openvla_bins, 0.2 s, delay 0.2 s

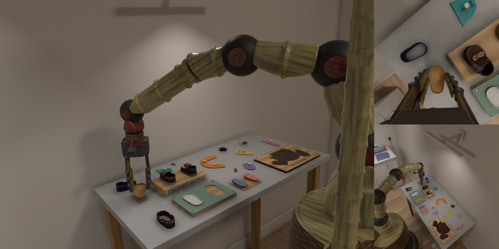R -174 219 1067, 4 95 31, 100 -6 4, 45. Base. Camera 559, -7 -95 -29

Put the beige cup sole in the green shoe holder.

157 113 121 140 106 145 81 128 128 128
